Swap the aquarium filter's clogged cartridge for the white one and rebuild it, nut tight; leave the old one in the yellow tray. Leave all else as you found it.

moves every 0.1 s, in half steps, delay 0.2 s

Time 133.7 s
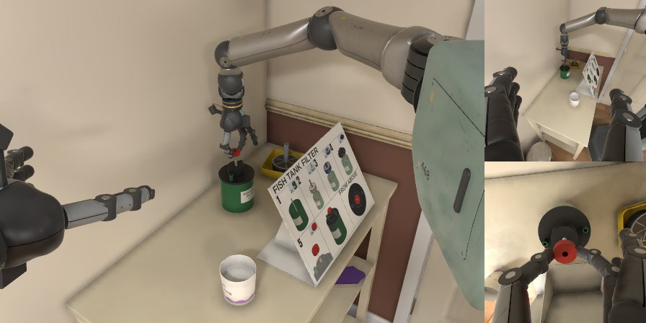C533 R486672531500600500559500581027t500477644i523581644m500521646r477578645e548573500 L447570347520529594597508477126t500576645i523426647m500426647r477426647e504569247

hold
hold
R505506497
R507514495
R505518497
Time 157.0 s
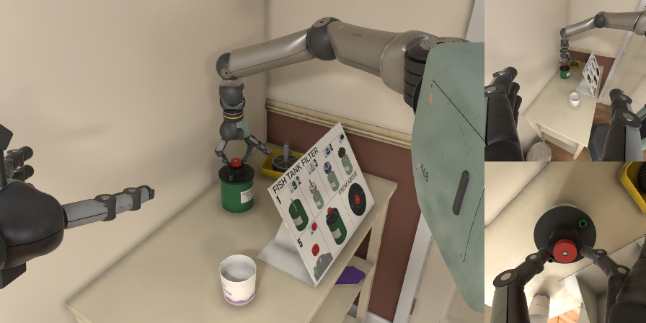C533 R487681530500600500588500547043t500469645i523603629m500530646r477602629e547579499 L447570347520529594597508477126t500576645i523426647m500426647r477426647e503569248

R502498496
hold
hold
R503498498500500500500t500503500m500497500
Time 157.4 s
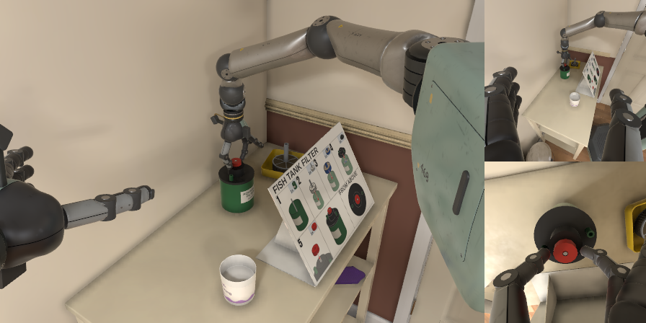C533 R487681530500600500563500577043t500469645i523603629m500530646r477602629e547578500 L447570347520529594597508477126t500576645i523426647m500426647r477426647e503569248

Rt500505500m500495500
hold
Rt500505500m500496500
R501496497t500505500m500496500
Rm500496500
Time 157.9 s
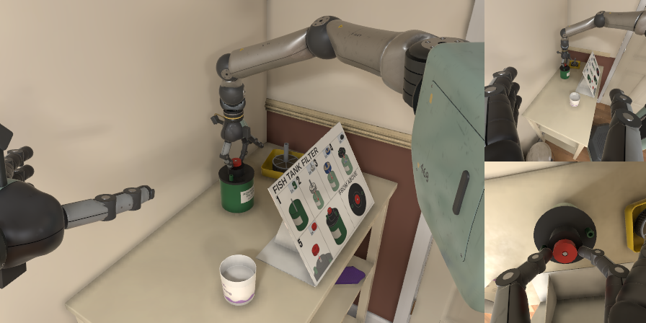C533 R487681530500600500563500577035t500473645i523603629m500526646r477602629e547578499 L447570347520529594597508477126t500576645i523426647m500426647r477426647e503569248

Rt500505500m500496500
Rt500503499i500499501m500495499
Rt500511496i500495504m500483494r500498502
Rt500518493i500494505m500472488r500494505
R503498498500524500500t500520492i500494505m500469486r500492507
R503498498500568500500t500521492i500494505m500469486r500493506
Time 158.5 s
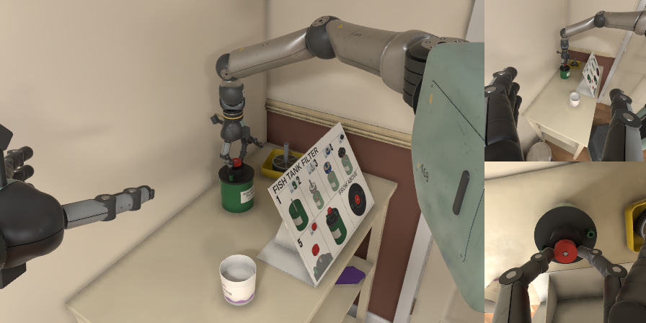C533 R487681530500600500563500577029t500476645i523602630m500523646r477602630e547578499 L447570347520529594597508477126t500576645i523426647m500426647r477426647e503569248

R503498498500600500500i500494505r500494505
R503500498501610502500i500493505r500494504e494508499
R503500498503610501500i500493505
R503500498500610500500
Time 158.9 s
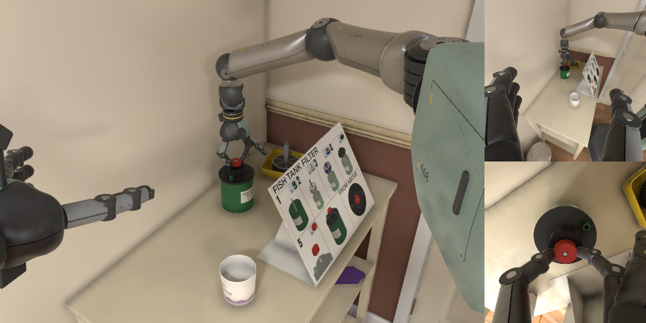C533 R487681530500600499590500543026t500477644i523595636m500521646r477594636e547579499 L447570347520529594597508477126t500576645i523426647m500426647r477426647e503569248

R503500498500610500500i500495503r500495503
R503500498502608499500r500494504
R503500498502612499500
R505500497501612502500i500497501r500496502
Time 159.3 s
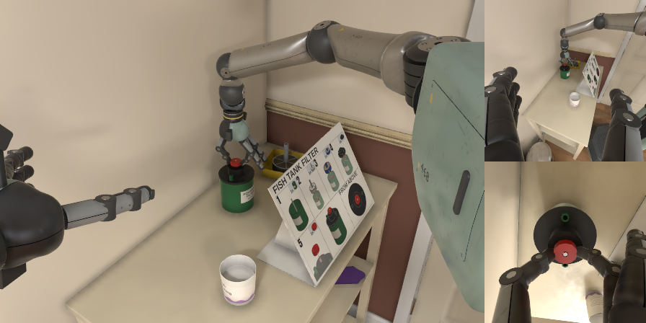C533 R486681530500600500593500463026t500477644i523588641m500521646r477589639e547581499 L447570346520529594597508477126t500576645i523426647m500426647r477426647e503569248

R505500497501608502500i500497501r500499500
R505500497500610500500
R505500497500610500500i500496502r500498501
R504500495500610500500i500495502r500497502e491504497
